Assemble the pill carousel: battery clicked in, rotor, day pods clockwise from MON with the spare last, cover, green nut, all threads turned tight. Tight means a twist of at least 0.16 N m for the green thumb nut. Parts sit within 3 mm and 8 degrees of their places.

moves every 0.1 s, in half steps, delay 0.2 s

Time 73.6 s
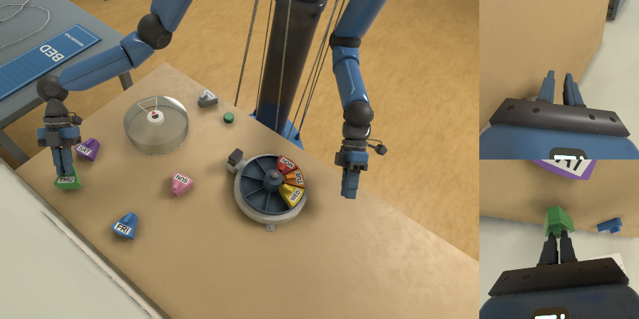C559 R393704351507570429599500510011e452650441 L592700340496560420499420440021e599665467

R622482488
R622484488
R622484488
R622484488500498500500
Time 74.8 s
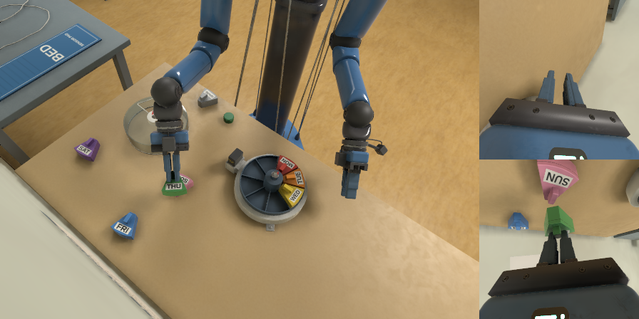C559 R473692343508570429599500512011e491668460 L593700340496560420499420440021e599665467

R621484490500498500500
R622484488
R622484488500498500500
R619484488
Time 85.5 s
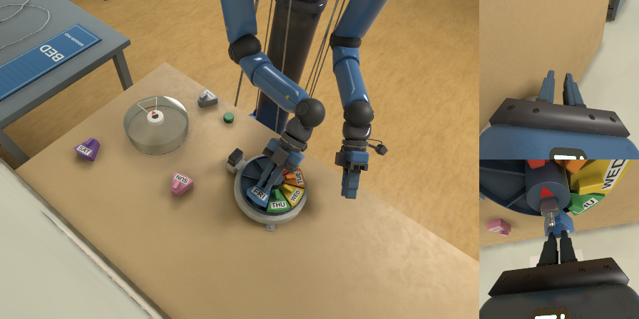C559 R530693340457569442580500440011e515661442 L593700340496560420499420440021e599665467

hold
hold
hold
R500502500
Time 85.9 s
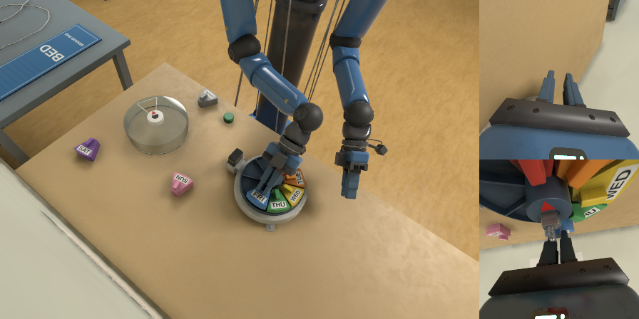C559 R530696340457570442580500440011e515661442 L593700340496560420499420440021e599665467

R500504500
R500506500
R500508500
R499508501
R500508500
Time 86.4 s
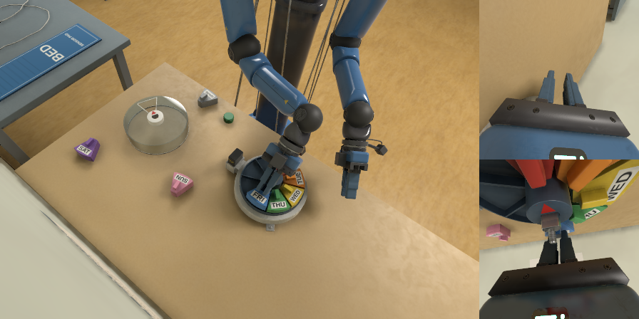C559 R530697340457570442580500440011e515661442 L593700340496560420499420440021e599665467

R500508500
R500508500
R500510500
R500510500
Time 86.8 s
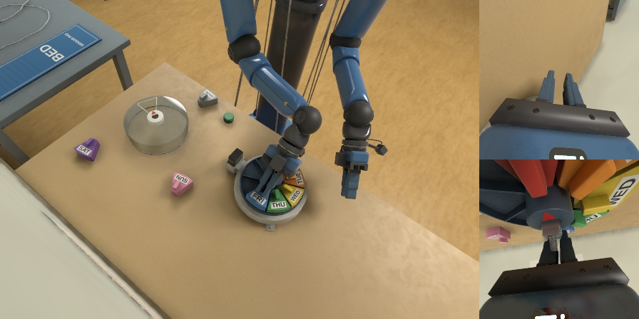C559 R530699340457570442580500440011e515661442 L593700340496560420499420440021e599665467

hold
hold
R499502501499500501510
hold
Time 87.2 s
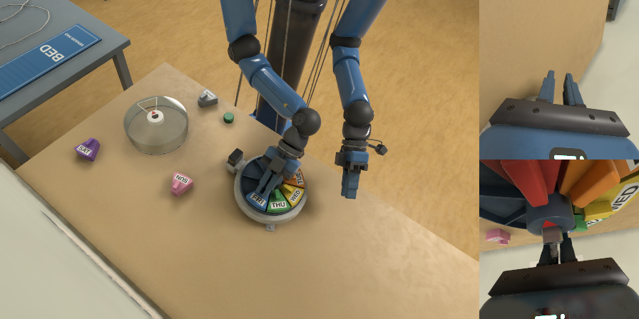C559 R530700340457570442580500440011e515661442 L593700340496560420499420440021e599665467

R500502500500500500500
hold
hold
hold
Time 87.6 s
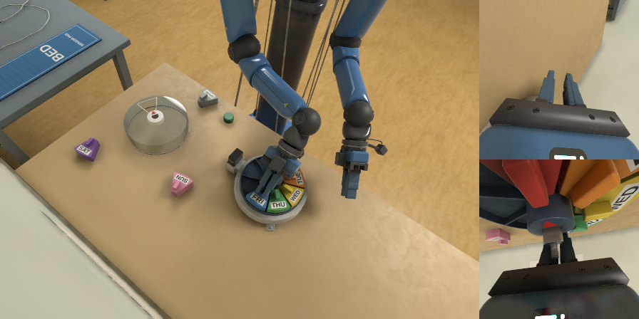C559 R530700340457569442580500440011e515661443 L593700340496560420499420440021e599665467

R500498500
R500492500
R499486501
R493478504
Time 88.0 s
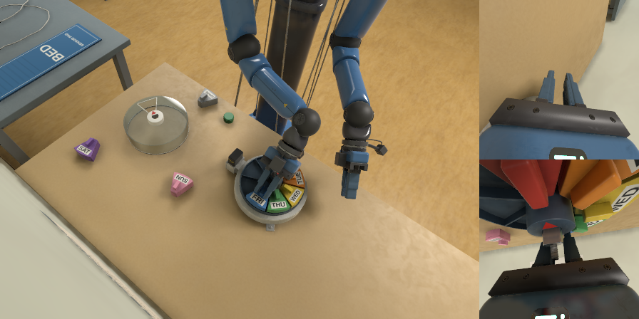C559 R530701340457569442580500440021e515661443 L593700340496560420499420440021e599665467

R484474506
R461476514
R437482520500498500509
R415490529
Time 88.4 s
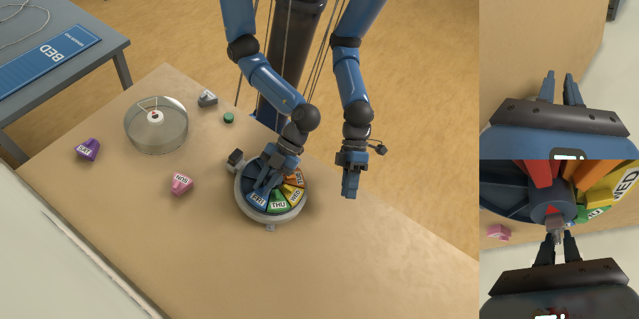C559 R529696341457569442580500441021e514662444 L593700340496560420499420440021e599665467

R397498535500496500500
R391502538
R391504538500496500500
R392504536
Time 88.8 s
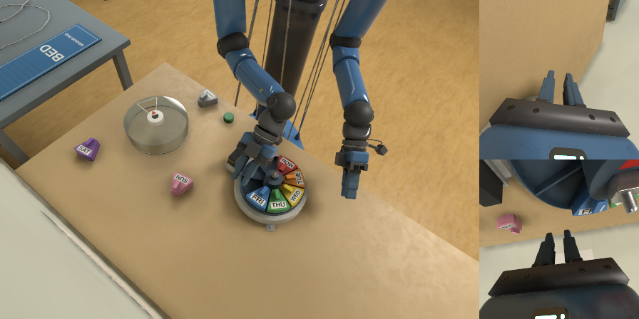C559 R511694347459569441582500442027e504666454 L593700340496560420499420440021e599665467

R391504538499498501500
R391504538499496501500
R391502538
R391502538500496500500
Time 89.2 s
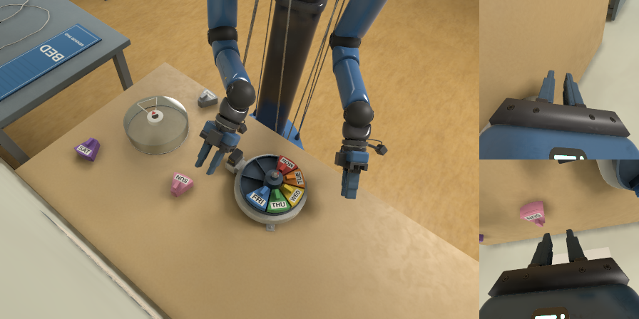C559 R486695355461569440583499445030e497669468 L593700340496560420499420440021e599665467

R391504538
R392504536500498503500
R392504536500496503500
R392504536500496500500
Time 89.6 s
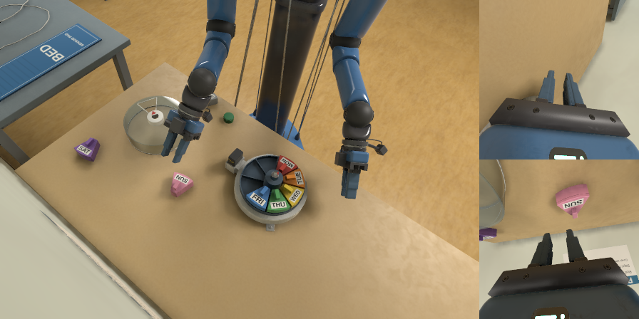C559 R461696364463570438585499447030e496669477 L593700340496560420499420440021e599665467

R391502538500498500500
R389504536501498501500
R389504536501496501500
R391504538500496500500
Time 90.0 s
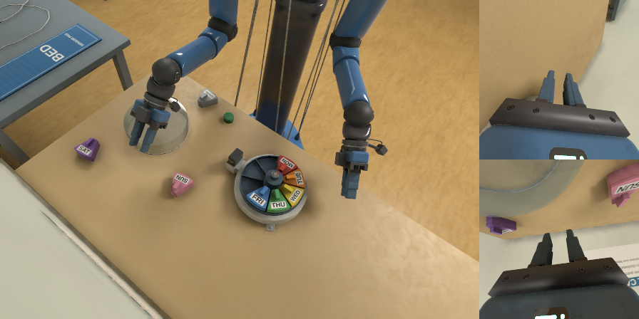C559 R437696372465569437587499450030e497669477 L593700340496560420499420440021e599665467

R394504538500496500500
R401502534
R414502530501498501500
R438502521
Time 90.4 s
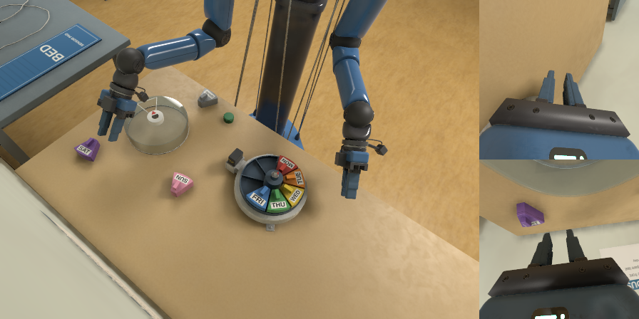C559 R413697380467569436588499453030e491669471 L593700340496560420499420440021e599665467

R463500513
R484498506
hold
hold
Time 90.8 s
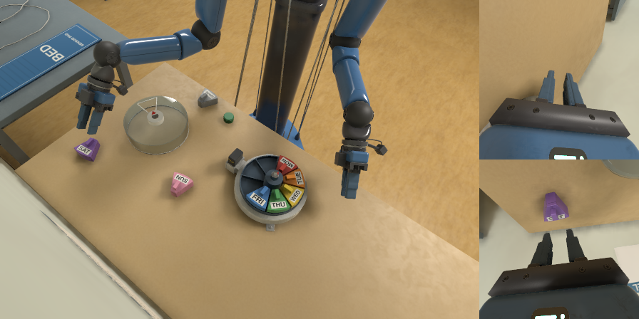C559 R398698385467569436589499454030e483668467 L593700340496560420499420440021e599665467

hold
R497516494
R496530487500498500500
R494536484
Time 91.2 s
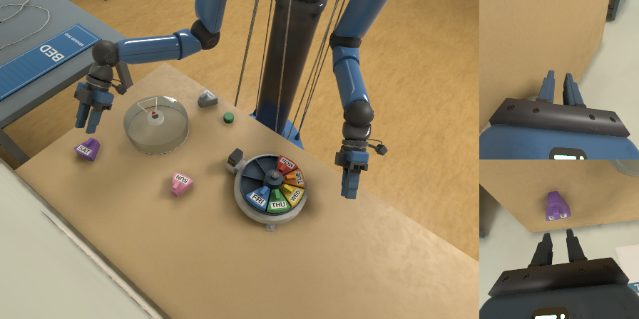C559 R398698385467569436589500454030e483668467 L593700340496560420499420440021e599665467

R494538484
R495534486
R495528488
R496518493
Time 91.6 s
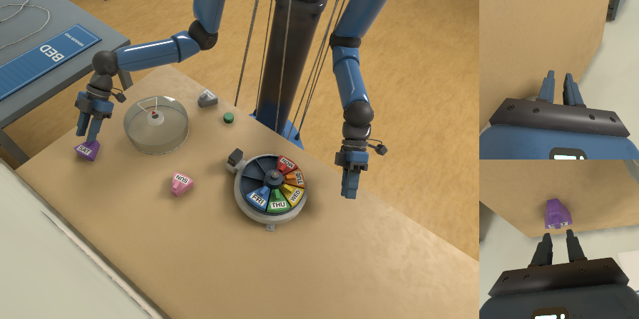C559 R396705382468569436589499455030e481668465 L593700340496560420499420440021e599665467

R497508497
R499502499
hold
hold
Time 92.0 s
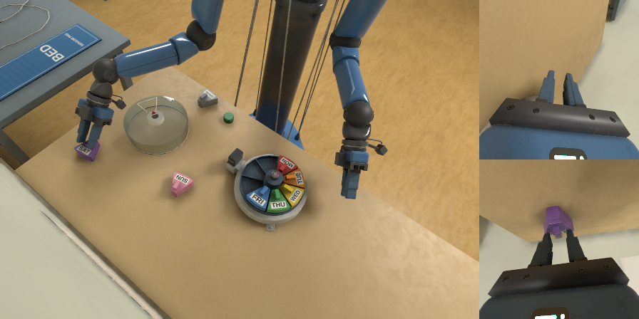C559 R395710380468569436589500455030e480667464 L593700340496560420499420440021e599665467

R500500500501500501470
hold
hold
hold
hold
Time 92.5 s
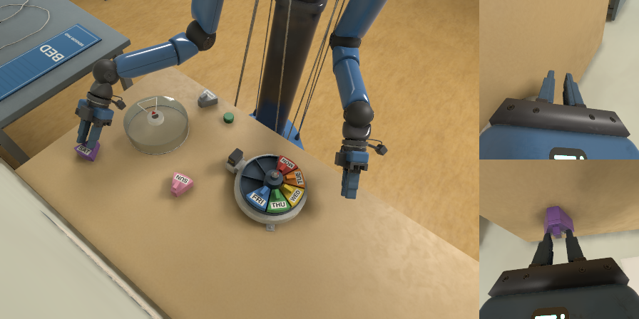C559 R395710380467569436589500455021e480667464 L593700340496560420499420440021e599665467

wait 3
R500494500
R503488500
R509478498500502500500
R520470492500504500500
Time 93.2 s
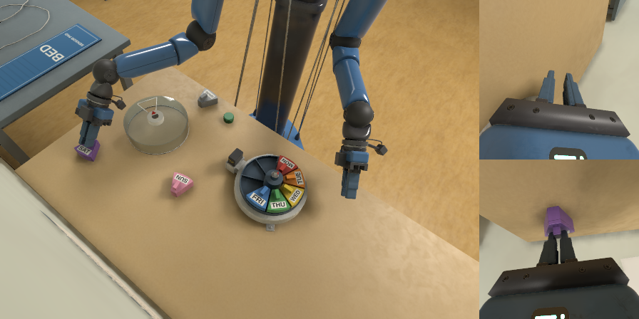C559 R395710380467569436589500455011e480667464 L593700340496560420499420440021e599665467

R542468483500510500500
R565470473499516499500
R585472465499520501500
R598474462500522500500
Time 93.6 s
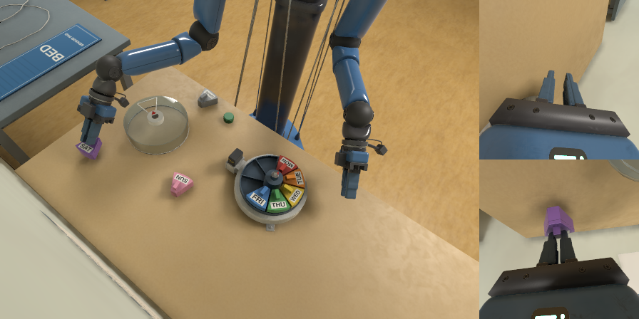C559 R400704378465570438587500451011e483668465 L593700340496560420499420440021e599665467

R601476459499524499500
R601478459499524499500
R601478459500524500500
R602478461500524500500
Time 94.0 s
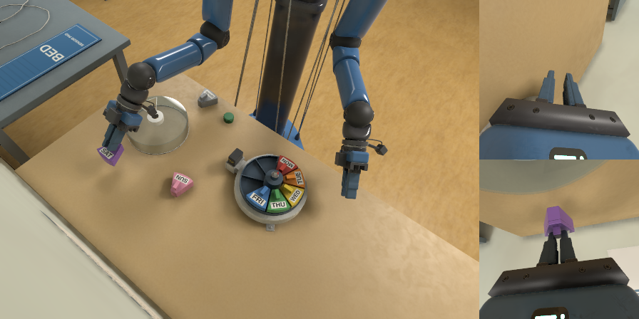C559 R421698370454569444577500437011e491669469 L593700340496560420499420440021e599665467

R601476459499524499500
R601476459499526499500
R602478460500526500500
R602478461500524500500
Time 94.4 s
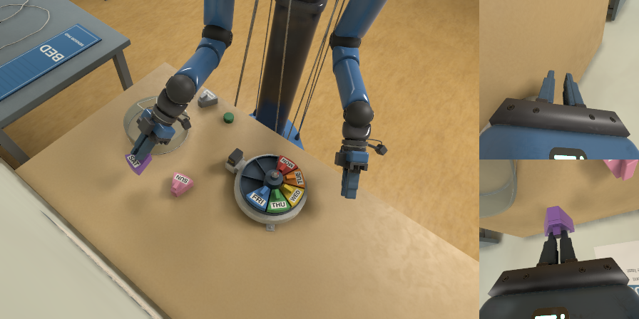C559 R444693361445569454564500424011e493669465 L593700340496560420499420440021e599665467

R602478461500524497500
R602478461500524497500
R604478462500524500500
R605476461500524500500
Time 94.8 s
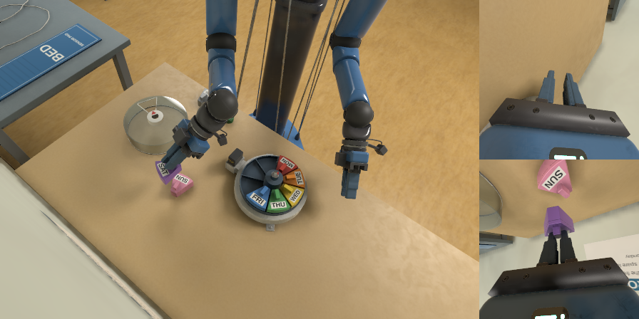C559 R467688352437569465548500412011e498666450 L593700340496560420499420440021e599665467

R604476459501524499500
R601478462500524497500
R593478466499522499500
R582480471500518500500
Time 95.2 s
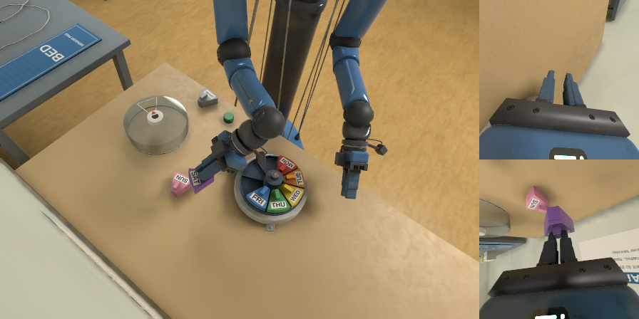C559 R490683343431569478531500405011e508657431 L593700340496560420499420440021e599665467

R559486478501512499500
R536492486500508497500
R516496494499504499500
hold
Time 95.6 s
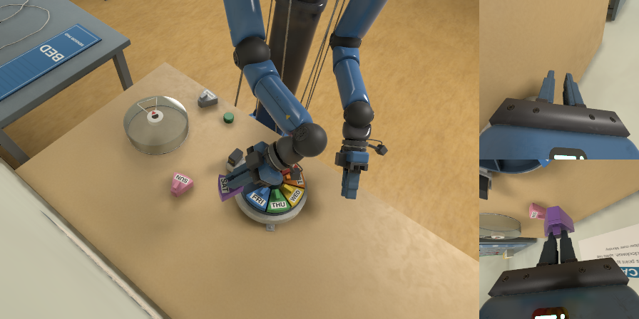C559 R508679337429569488517500401011e519644417 L593700340496560420499420440021e599665467

hold
hold
hold
hold
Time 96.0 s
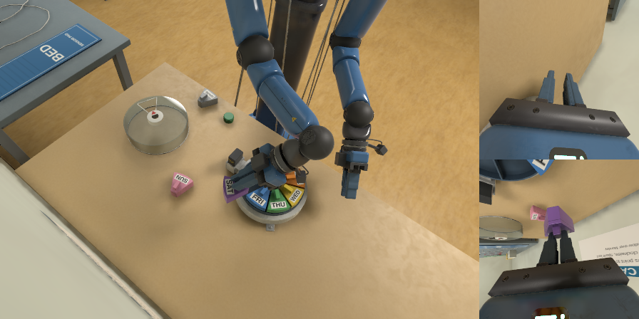C559 R510678336429569489515500401011e521642416 L593700340496560420499420440021e599665467

B497502500
B487506500
B474511500
B465515500
B464515500
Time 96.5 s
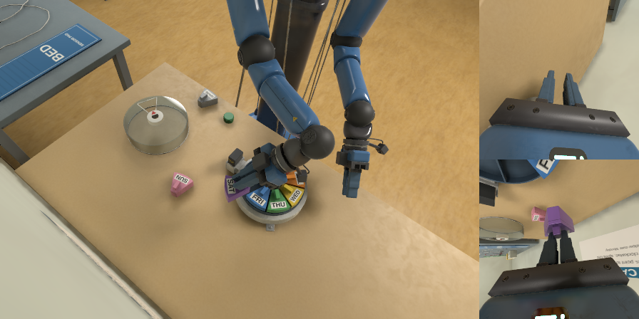C559 R512679338429570489515500401011e522643417 L595701342497561421499421439021e600665468

B470512501
B482507501
hold
hold
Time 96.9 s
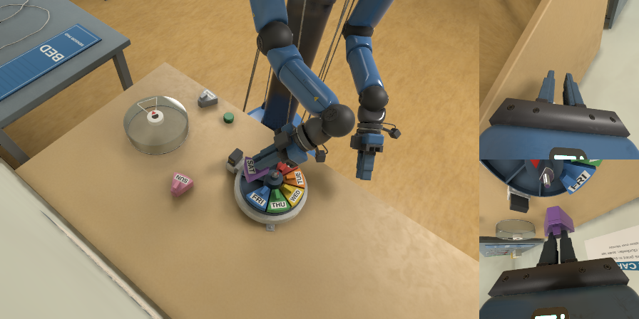C559 R525677352428569488515499401011e533643430 L607700356496560420500420440021e611665481

hold
hold
hold
hold
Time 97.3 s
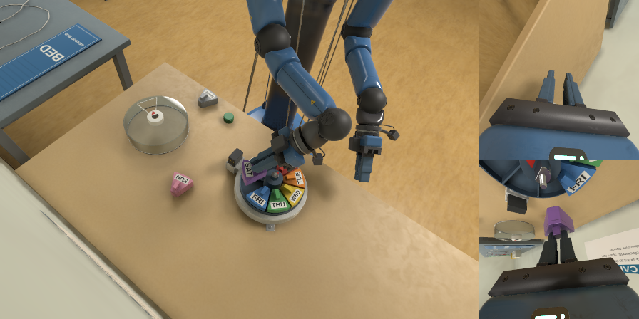C559 R522679349429570489515500401011e534643430 L605701354497561421499421439021e612665481

hold
hold
hold
hold
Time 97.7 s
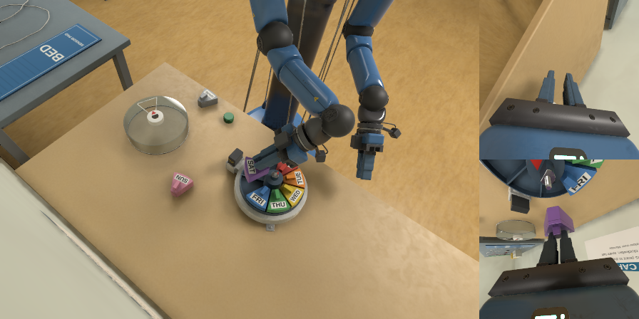C559 R524678351429569489515499401011e534643431 L607700355496560420499420440021e612665482

R501510501
R501524501
R499542501
R497554500
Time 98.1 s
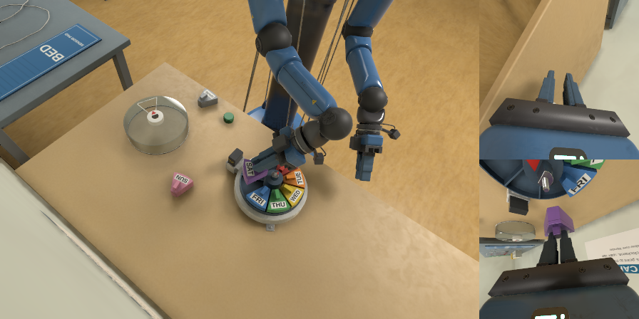C559 R524680350429569489515500401011e534643430 L606700355496560420499420440021e612665481

R497556500501500499500
R499550499
R500536500
R501520501
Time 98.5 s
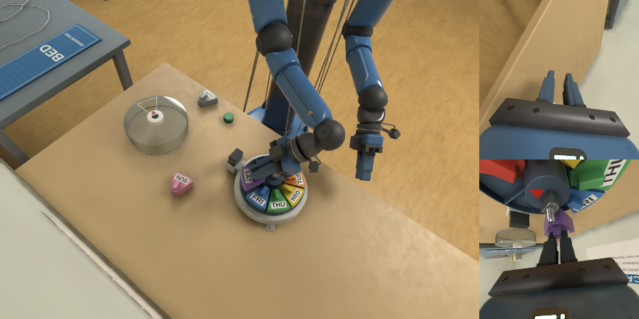C559 R523692351429569490515500401011e534642430 L606700355496560420499420440021e612665481

R501508501
hold
R500500500
hold
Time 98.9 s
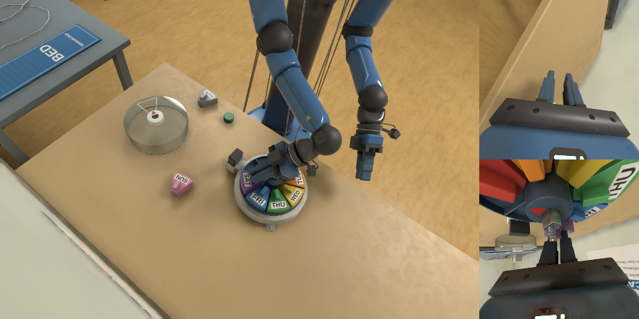C559 R523696351429570489515500401011e534641429 L606700355496560420499420440021e612665481

hold
R501500499
R503502500499500501500
R501506501
R500508500
R500508500
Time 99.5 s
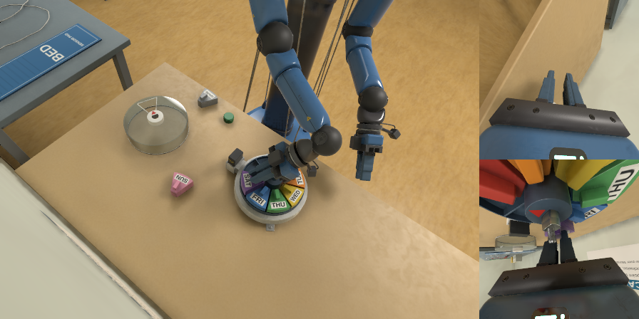C559 R524696350429569489515500401011e535641429 L606700355496560420499420440021e612665481

R500508500
R500510500
R500508500
R500508500
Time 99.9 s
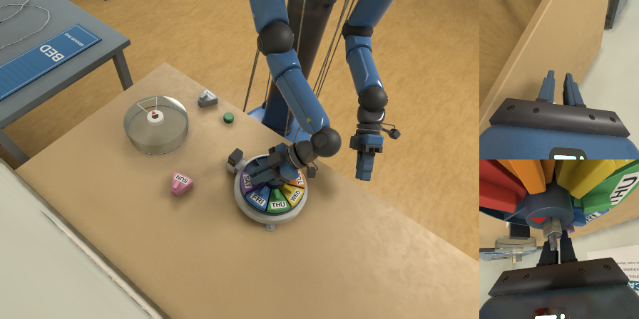C559 R524698350429569489515500401011e535641429 L606700355496560420499420440021e612665481

R500508500
hold
hold
hold
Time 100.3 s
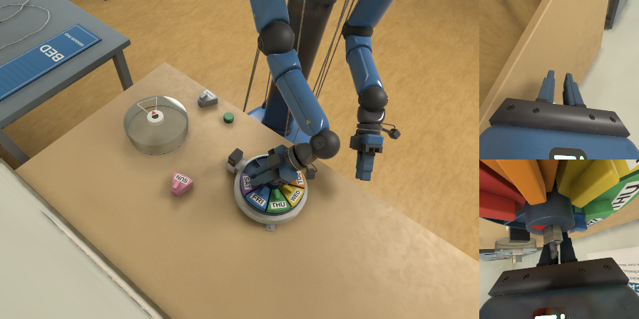C559 R524700350429569489515500401011e535640428 L606700355496560420499420440021e612665481

hold
hold
R500500503
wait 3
R500500500501500501510
